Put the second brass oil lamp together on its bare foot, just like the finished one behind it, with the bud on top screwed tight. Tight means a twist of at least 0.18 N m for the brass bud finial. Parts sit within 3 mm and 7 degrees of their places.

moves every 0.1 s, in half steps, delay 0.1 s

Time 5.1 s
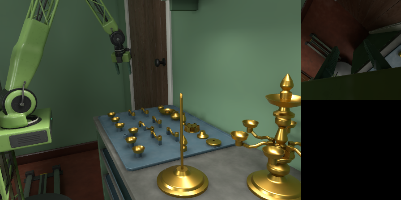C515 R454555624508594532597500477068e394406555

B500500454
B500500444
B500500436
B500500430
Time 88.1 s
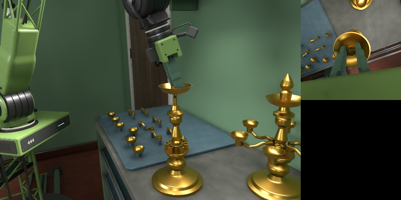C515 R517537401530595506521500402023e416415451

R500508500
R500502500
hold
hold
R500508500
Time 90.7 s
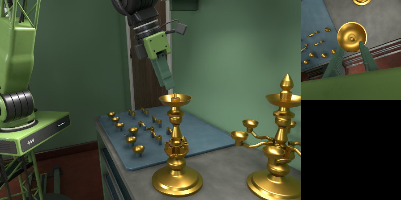C515 R510533402529595507527499404042e411412452

R514484556496444509500
R522512565494436510500
R520534565492432510500
R523554567492432510500
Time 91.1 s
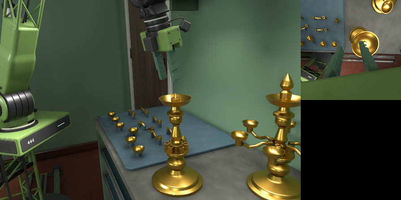C515 R512532414518597514565499424042e414413456

R520564565490432509500
R520568563489432507500
R522570563489432505500
R523576560488434503500
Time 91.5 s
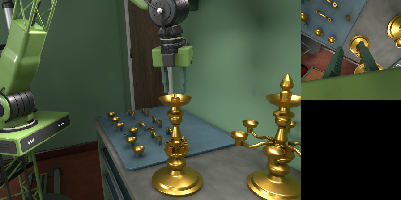C515 R517546428505599512594500467042e426418460

R523582558490438502500
R521588551492444500500
R519592543491450498500
R515590537491458498500
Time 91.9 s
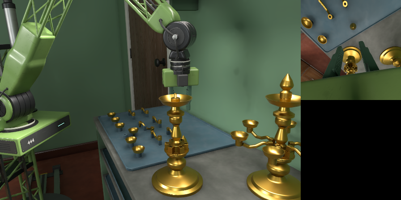C515 R522565440500600505599500513042e438425465

R514586532494466499500
R510574522496476499500
R508558515498484499500
R502540508498492499500
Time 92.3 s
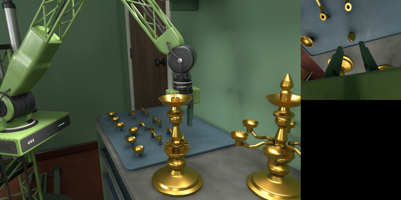C515 R525582446499600500594500535042e450433467

R500526502
R500510502
hold
R500500500500498500500
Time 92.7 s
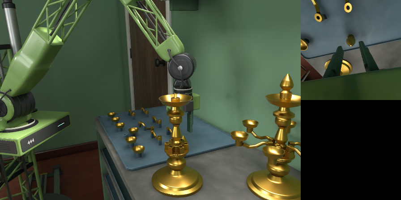C515 R525587447500600500593500537042e453436467

hold
hold
R500512500
R500524498
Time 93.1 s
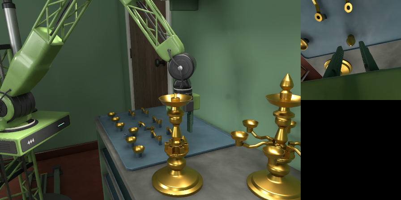C515 R525587447500600500592500538042e453436467

R500538498
R500542500
R502540500
R500532500
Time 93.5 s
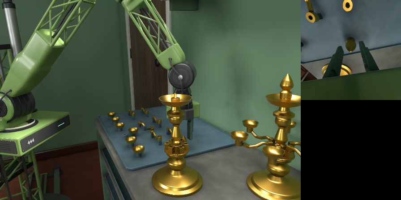C515 R525596447500600500592500538042e457440466

R500520500
R500512500
hold
hold
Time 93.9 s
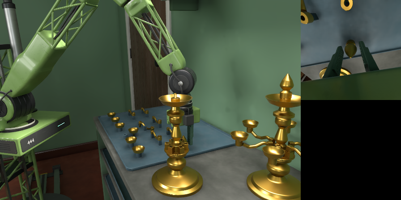C515 R525600446500600500592500538042e460443465

R498500500502502500473
hold
R500500500500500500500
hold
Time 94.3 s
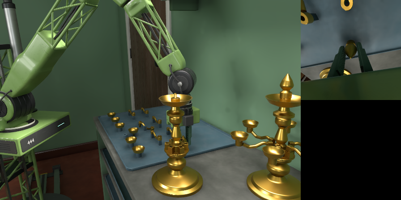C515 R525600446500600500593500537029e460443465

hold
hold
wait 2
R500486500
R500470498
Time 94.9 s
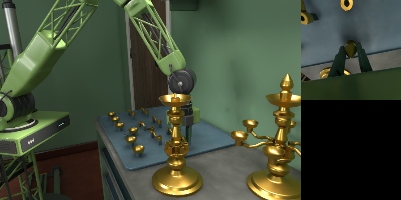C515 R525600446500600500593500538028e460443465

R499444496
R498422492500498500500
R495406481500494500500
R494402467500490500500
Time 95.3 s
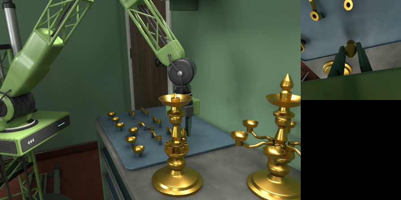C515 R525589446500600500592500538028e454436466

R489404457500488502500
R489404455500488502500
R488404451500488500500
R490406449500488500500
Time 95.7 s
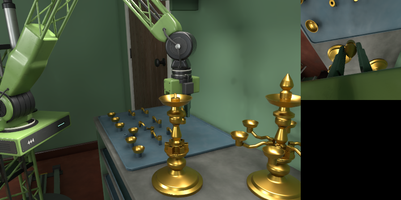C515 R523567437500600500589500546028e442427465

R488408450498486500500
R490408449498486500500
R488408450500486500500
R487410448500486500500
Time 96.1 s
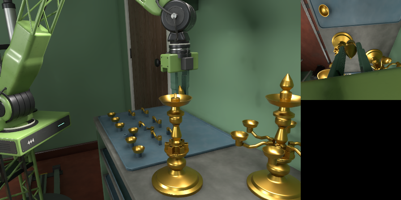C515 R520547426500600499584500555028e431420463

R489416447500486500500
R490422449498486500500
R490442453499488502500
R489462455500492502500
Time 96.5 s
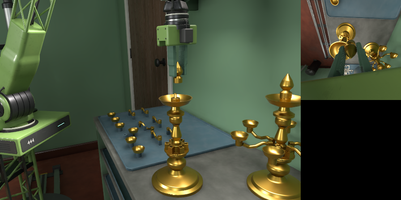C515 R517528415500600499577500563028e423416460

R488486451500494500500
R488502450
R492508459
R496508474
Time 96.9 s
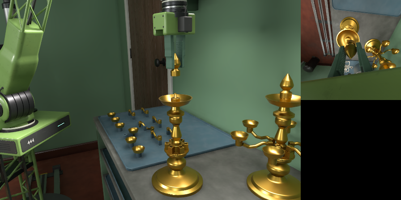C515 R515524404500600499574501567028e421416456

R497504488
hold
hold
hold
